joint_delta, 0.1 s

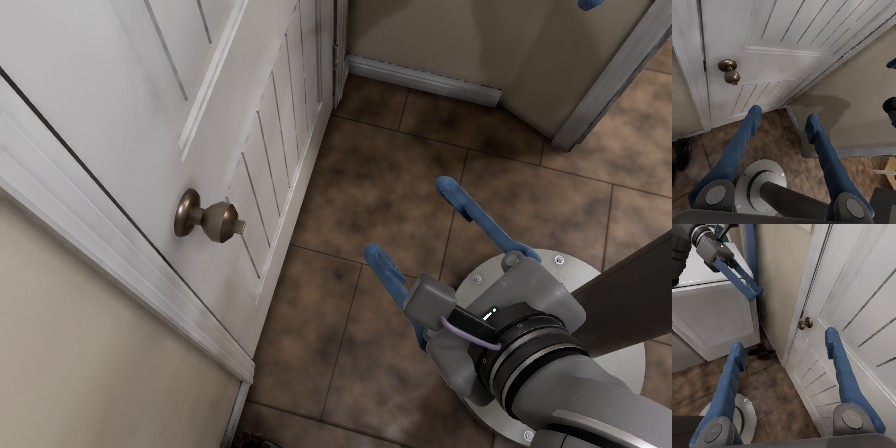R joints 68 47 -26 140 -125 96 -16, 422 -84 1250, 51 70 -50, 86 -45 25, 124. L joints 47 57 -17 129 -115 91 3, 481 173 1168, 44 -68 -58, -59 -71 38, 71. Camera 525 363 1663, 5 -34 -94, -98 -19 1

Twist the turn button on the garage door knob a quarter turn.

L366440560446529384473489
